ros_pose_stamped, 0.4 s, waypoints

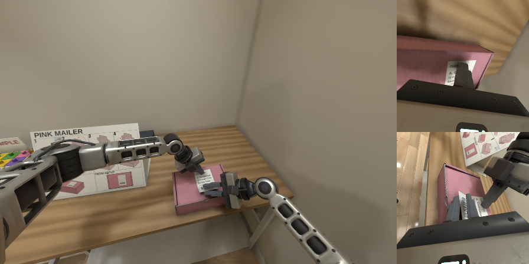R 415 58 103, 7 88 -47, 64 32 70, 16. L 500 102 91, 23 -46 -86, 38 -77 51, 0. Base. Camera 124 21 574, 80 20 -57, 24 -97 0
right_pose: {position: {x: 0.4150, y: 0.0580, z: 0.1025}, orientation: {x: -0.309, y: -0.799, z: -0.494, w: 0.148}}
right_gripper: {position: 0.0161}
left_pose: {position: {x: 0.4999, y: 0.1016, z: 0.0915}, orientation: {x: 0.939, y: 0.220, z: 0.060, w: 0.257}}
left_gripper: {position: 0.0000}
base: {forward: 0.0000, left: 0.0000, turn_left: 0.000}

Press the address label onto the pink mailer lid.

right_pose: {position: {x: 0.4048, y: 0.0533, z: 0.1062}, orientation: {x: -0.311, y: -0.798, z: -0.493, w: 0.152}}
right_gripper: {position: 0.0162}
left_pose: {position: {x: 0.4998, y: 0.1020, z: 0.0838}, orientation: {x: 0.941, y: 0.216, z: 0.056, w: 0.254}}
